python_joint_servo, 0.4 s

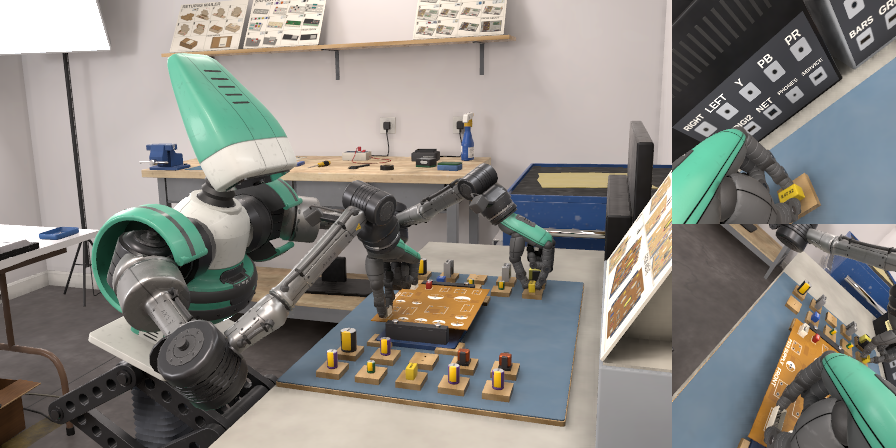R joints 85 40 -39 108 99 -94 -26, 491 -87 910, 1 1 -100, 2 100 1, 10, tips 16 29 124, 16 63 125, 7 45 63, -10 43 56, -22 42 51. L joints 96 38 -55 87 51 -85 38, 701 189 886, 3 0 -100, -100 -1 -3, 1, tips 15 -34 124, 16 -56 125, 6 -44 68, -10 -40 59, -21 -39 54. Torso joints 95. Base. Camera 834 -1153 1282, -37 91 -20, 93 37 -3
right.servo_j([1.481, 0.705, -0.684, 1.888, 1.728, -1.637, -0.458])
right.gripper.move(0.010)
right.move_thumb(0.016, 0.029, 0.124)
right.move_index(0.016, 0.063, 0.125)
right.move_middle(0.007, 0.045, 0.063)
right.move_ring(-0.010, 0.043, 0.056)
right.move_little(-0.022, 0.042, 0.051)
left.servo_j([1.673, 0.669, -0.960, 1.517, 0.893, -1.480, 0.665])
left.gripper.move(0.001)
left.move_thumb(0.015, -0.034, 0.124)
left.move_index(0.016, -0.056, 0.125)
left.move_middle(0.006, -0.044, 0.068)
left.move_ring(-0.010, -0.040, 0.059)
left.move_little(-0.021, -0.039, 0.054)
torso.move(0.095)
base.move(0.000, 0.000, 0.000)

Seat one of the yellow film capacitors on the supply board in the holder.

right.servo_j([1.478, 0.707, -0.683, 1.891, 1.727, -1.636, -0.458])
right.gripper.move(0.000)
right.move_thumb(0.016, 0.032, 0.124)
right.move_index(0.016, 0.060, 0.125)
right.move_middle(0.007, 0.044, 0.064)
left.servo_j([1.689, 0.664, -0.954, 1.512, 0.901, -1.496, 0.659])
left.gripper.move(0.000)
left.move_thumb(0.016, -0.045, 0.121)
left.move_index(0.018, -0.046, 0.121)
left.move_middle(0.006, -0.044, 0.063)
left.move_ring(-0.010, -0.042, 0.057)
left.move_little(-0.021, -0.041, 0.051)
